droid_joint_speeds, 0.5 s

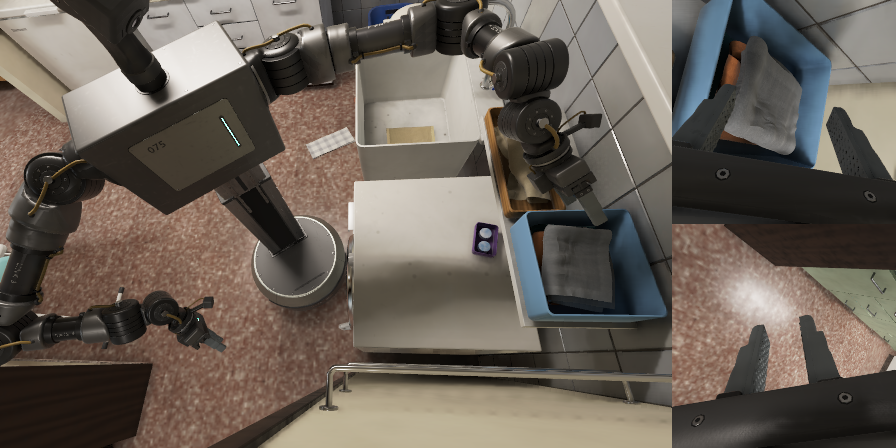R joints 49 60 -93 129 -25 -56 11, 418 -271 120, 53 16 -83, 80 24 56, 28. L joints 100 68 -84 91 -62 -29 -5, 660 572 467, 75 25 -61, 65 -40 64, 80. Torso joints 922. Base. Camera 683 99 1042, -40 11 -91, 51 85 -12

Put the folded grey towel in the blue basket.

[-0.01, 0.00, 0.00, -0.01, 0.01, 0.00, -0.01, 0.58, 0.08, 0.00, -0.08, 0.12, 0.00, 0.06, 0.15, 0.21, 0.001, 0.000, 0.000, 0.000]
